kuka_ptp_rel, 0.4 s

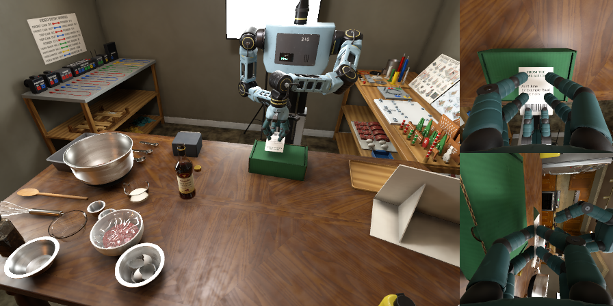R joints -12 7 -47 112 113 51 -115, 451 -20 1033, 97 2 -26, 26 1 97, 0, tips 19 -5 131, 19 6 129, -19 5 129, -19 -6 131. L joints 68 -1 -63 60 56 -100 143, 534 -19 1068, 0 1 -100, 1 -100 -1, 24, tips 19 20 131, 19 -20 131, -19 -20 131, -19 20 131. Torso joints 857. Base. Camera 1423 59 1581, -79 -24 -56, -29 96 -1

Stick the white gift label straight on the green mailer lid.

R: PTP_REL {A1 2.64, A2 -0.92, A3 1.30, A4 -4.75, A5 0.32, A6 -1.89, A7 2.21}
L: PTP_REL {A1 -1.60, A2 -0.22, A3 -0.84, A4 -1.32, A5 -1.00, A6 2.23, A7 -0.43}
L: GRIP(24.4)
